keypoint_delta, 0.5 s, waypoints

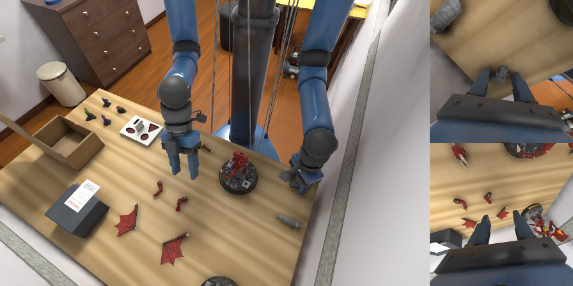R -106 532 269, 1 87 -49, 91 -22 -36, 50. L 249 671 287, 1 100 -5, -31 5 95, 50. Base. Camera 687, -3 83 56, 100 4 0

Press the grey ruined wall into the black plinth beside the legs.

R500500500 L500499500508499476492502523
